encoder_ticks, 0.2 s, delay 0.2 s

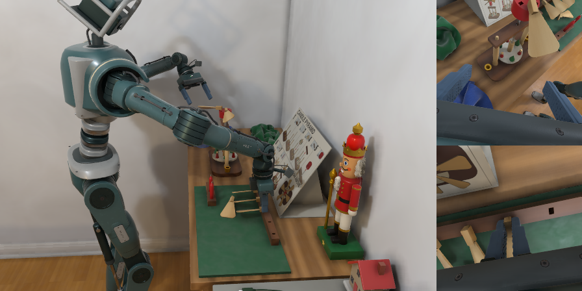R joints 72 69 -101 84 82 -58 39, 450 -458 52, 8 -3 -100, -34 -94 0, 10. L joints 43 51 -36 111 88 -75 -28, 466 153 258, 21 -64 -74, -95 -32 0, 110. Torso joints 488. Base. Camera -176 -1421 773, 39 83 -40, 91 -42 1
2871,2830,902,3005,2985,1383,2488,10,2541,2625,1641,3312,3051,1200,1731,110,488,0,0,2048

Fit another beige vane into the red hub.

2901,2857,921,3051,2982,1335,2488,0,2541,2625,1641,3312,3051,1200,1730,110,488,0,0,2048
